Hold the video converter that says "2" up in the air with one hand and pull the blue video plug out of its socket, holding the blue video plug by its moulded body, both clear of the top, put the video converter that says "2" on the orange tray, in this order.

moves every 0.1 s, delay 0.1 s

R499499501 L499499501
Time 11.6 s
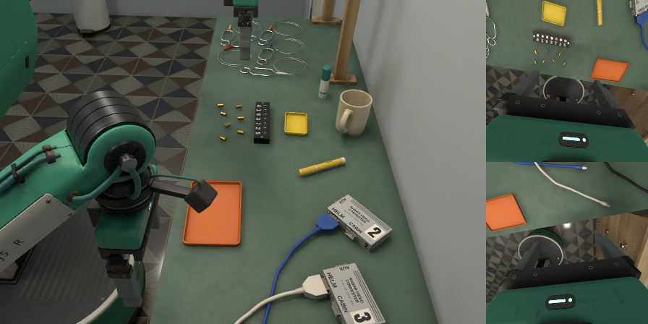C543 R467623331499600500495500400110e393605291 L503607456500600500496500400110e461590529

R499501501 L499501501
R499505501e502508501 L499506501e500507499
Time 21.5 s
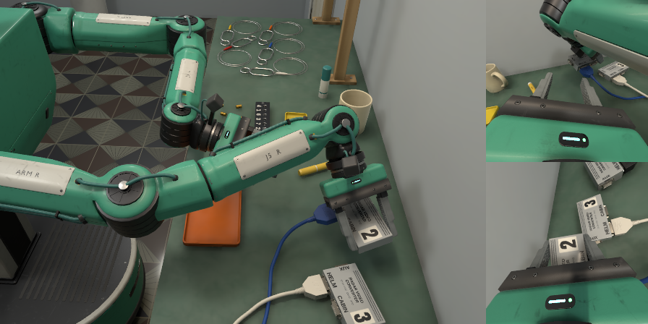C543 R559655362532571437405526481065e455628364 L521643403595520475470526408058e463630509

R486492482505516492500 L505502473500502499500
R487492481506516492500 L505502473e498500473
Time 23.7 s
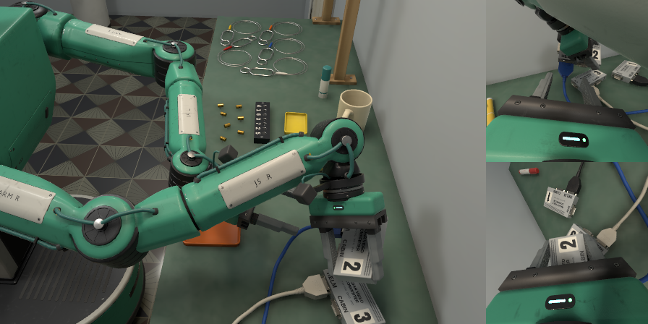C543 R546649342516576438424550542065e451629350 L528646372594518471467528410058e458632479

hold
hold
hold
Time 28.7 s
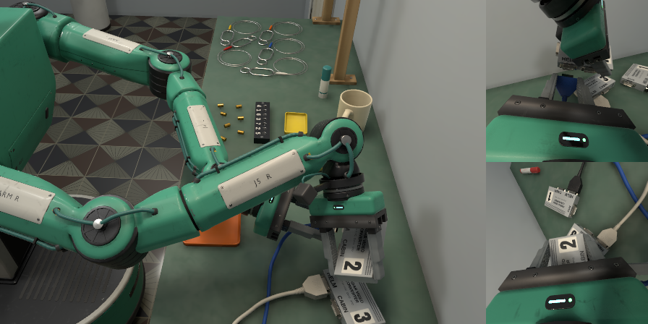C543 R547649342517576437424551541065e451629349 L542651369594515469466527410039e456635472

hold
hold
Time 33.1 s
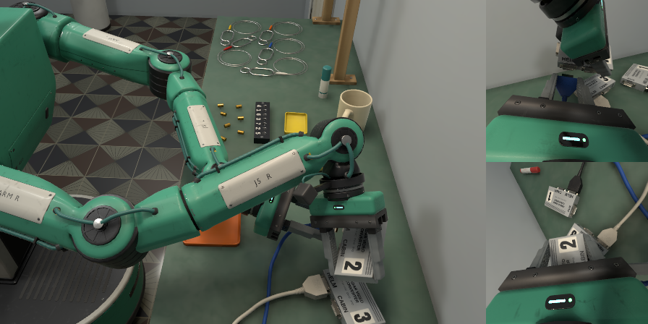C543 R547649342517576437424551541065e451629349 L542650369594515469466527410039e456635472

R498485497502501499500 L498505507497495509500
R498489498 L498507509497494511500
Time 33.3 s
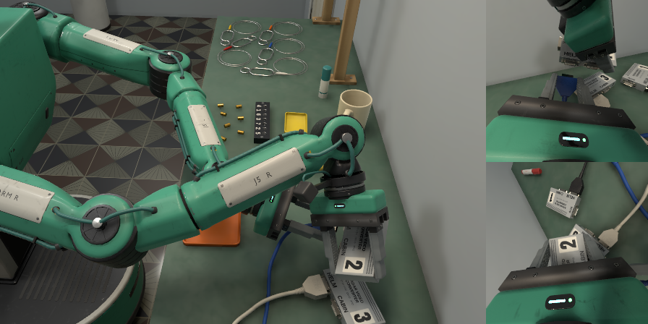C543 R547646341517576438424551542065e451627349 L542651370594519471467524409039e456635472

R498493499 L498509510496493513500e498500496
L498509510495492514500e497499495
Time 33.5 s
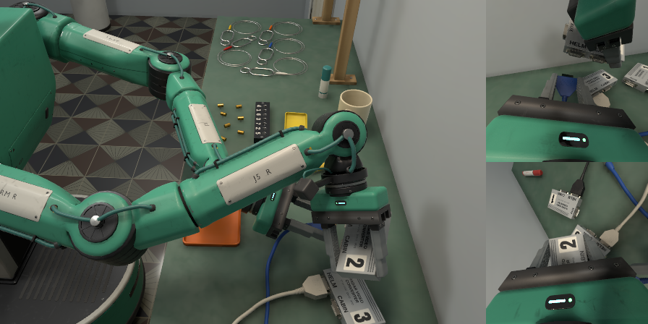C543 R546644341517577439425550542065e451626349 L542653372593526475469519407039e456635472

L498509511495492515500e498500492
L497510511495492515500e498501491
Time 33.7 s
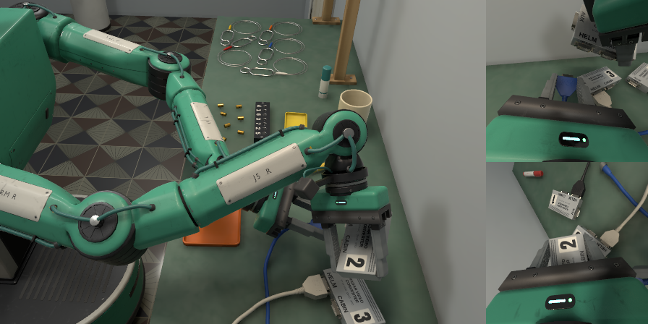C543 R546644340517577439425550542065e451626349 L542655374592534479473513405039e455635471

R499498501 L496510510495492515500
L496509509496492514500
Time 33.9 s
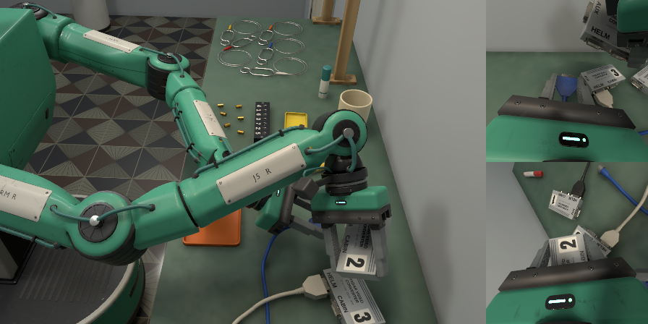C543 R546644340517577439425550542065e451626349 L541658376588544483478506403039e455635470

L497508509496493513500
L497507508496494512500
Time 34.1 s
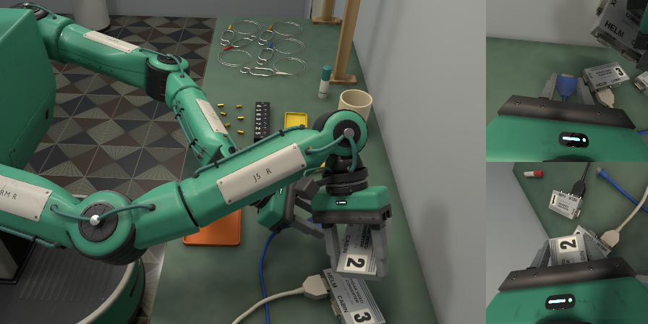C543 R546644340517577439425550542065e451626349 L541660377584553487484501401039e454635469

L497506507496494510500
L497506506497495508500
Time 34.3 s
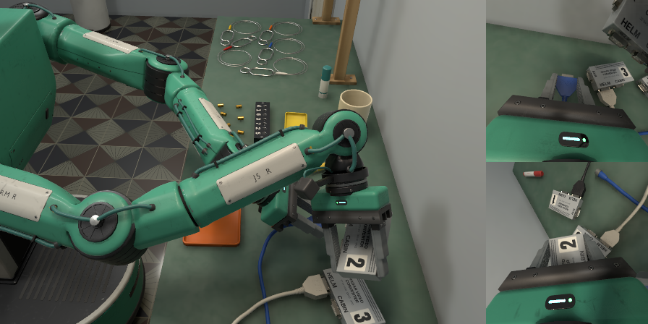C543 R546644340517577439425550542065e451626349 L541662379579560489489497401039e454635468

L497508506498497506500
L498510504499498504500
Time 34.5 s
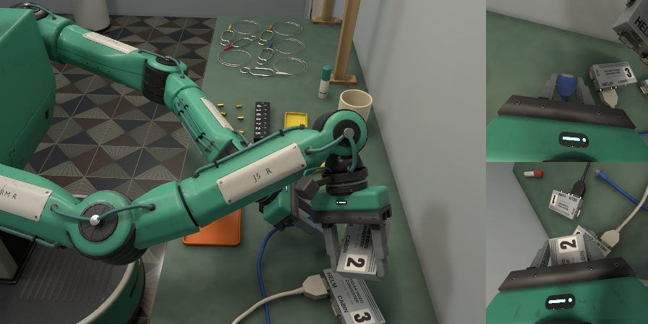C543 R546644340517577439425550542065e451626349 L540664380576564491493494400039e453635467

L499512503499499503500
L498511502
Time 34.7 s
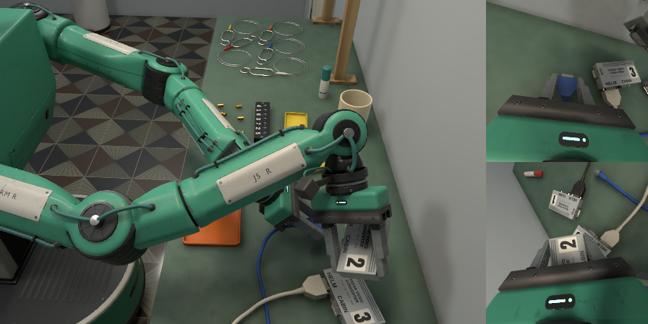C543 R546644340517577439425550542065e451626349 L540666381574567491495493400039e453636466

L498509502
L499506501500500500515
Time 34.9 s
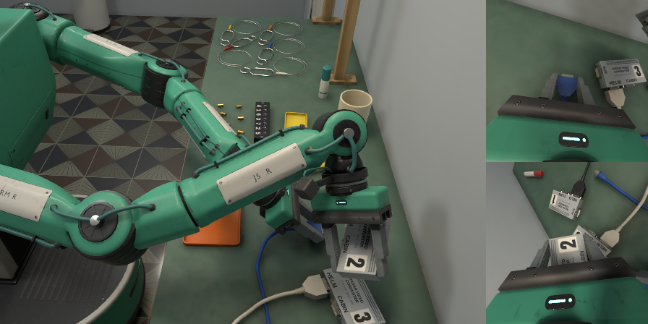C543 R546644340517577439425550542065e451626349 L540669381573568491495492400039e453638466

hold
hold
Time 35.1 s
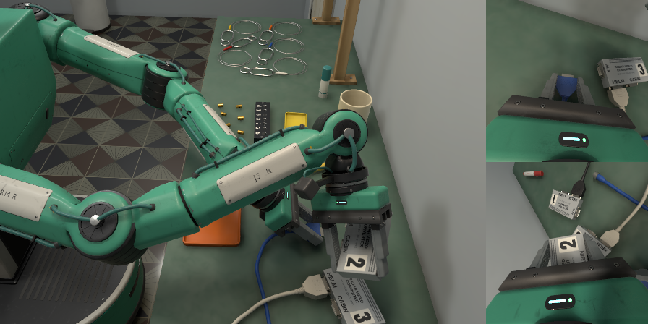C543 R546644340517577439425550542065e451626349 L540671381573568491495492400047e453639466

L498499501
hold
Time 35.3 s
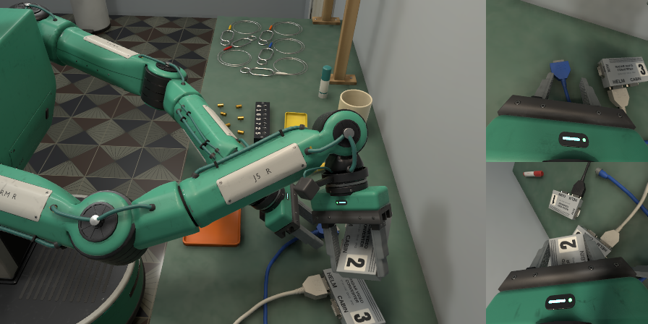C543 R546644340517577439425550542065e451626349 L540671381573568491495492400054e453639466

hold
hold
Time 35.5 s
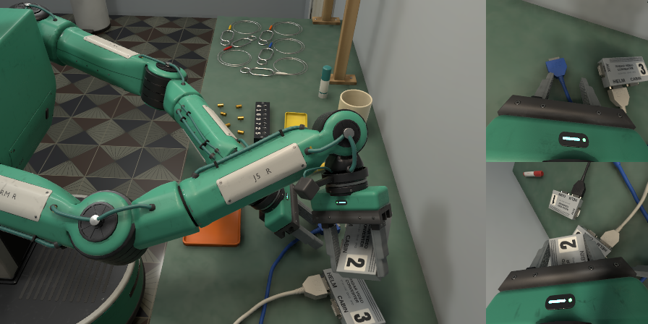C543 R546644340517577439425550542065e451626349 L540671381573568491495492400054e453639466

hold
L494490502
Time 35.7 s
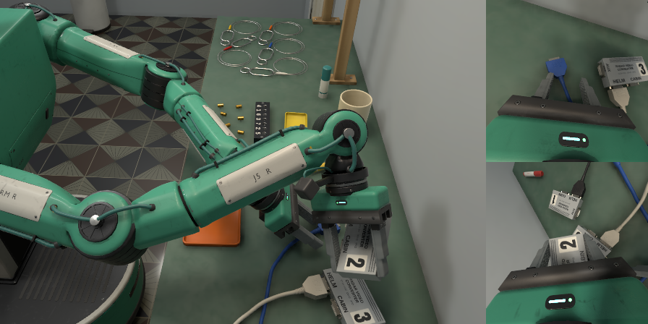C543 R546644340517577439425550542065e451626349 L540671381573568491495492400054e453639466

L489481503
L485472505e506488511
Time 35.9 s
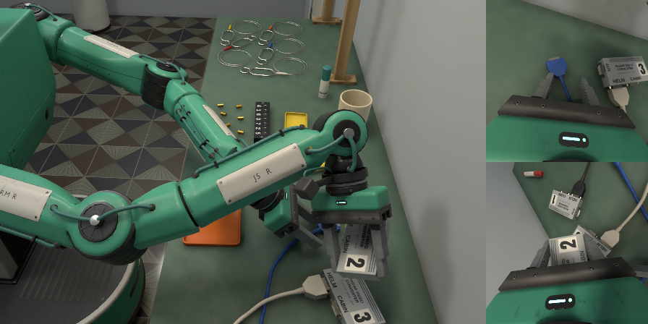C543 R547644340517577439425550542065e451626349 L539670381573568491495492400054e453639467

L483468509
L489471521
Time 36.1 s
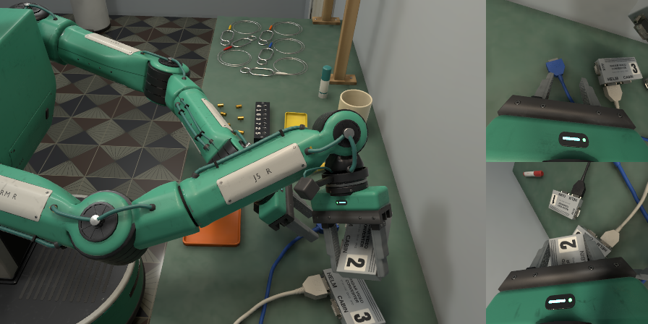C543 R547644340517577439425550542065e451626349 L536665382573568491495492400054e455636470

L498477534
L506483545
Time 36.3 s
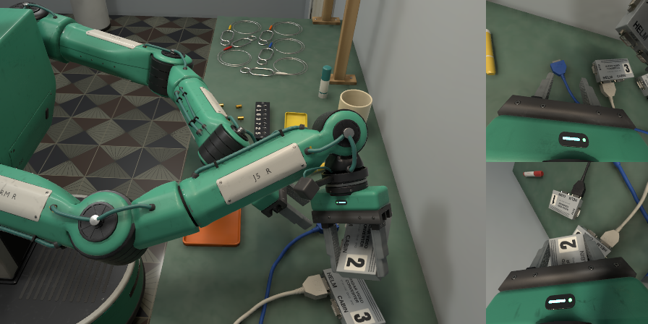C543 R546644340517577439425550542065e451626349 L533658385573568491495492400054e457634475

L509487549e510500544
L511489551e508500544
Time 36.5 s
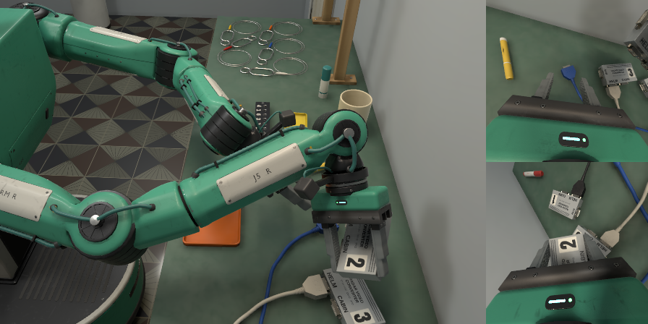C543 R547644340517577439425550542065e451626349 L535654395573568491495492400054e460634484

L512488551e506499542
L512488552
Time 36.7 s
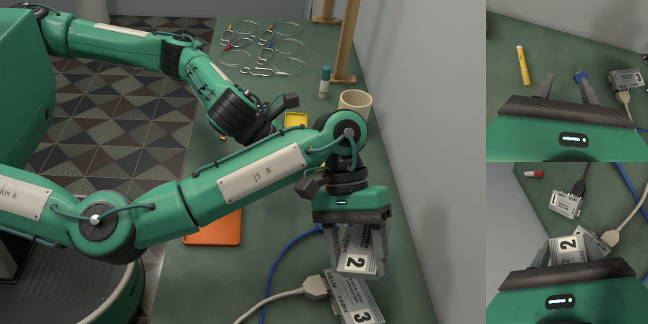C543 R547644340517577439425550542065e451626349 L537652405573568491495492400054e462634494

L511487552
L511488552
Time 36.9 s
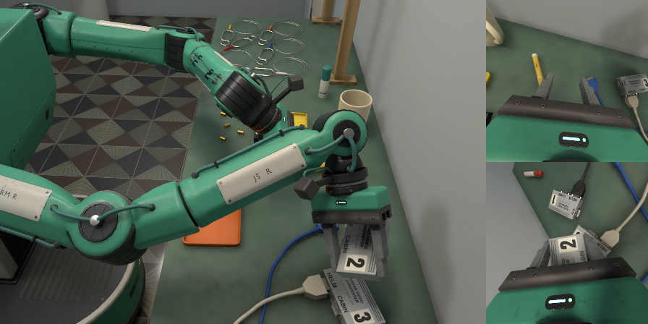C543 R546644340517577439425550542065e451626349 L540650416573568491495492400054e462634503

L511488551e498497539
L511489550
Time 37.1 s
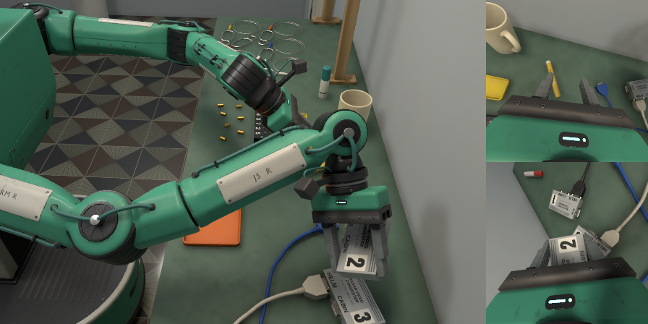C543 R546644340517577439425550542065e451626349 L542647427573568491495492400054e462634512

L510488547
L509490542
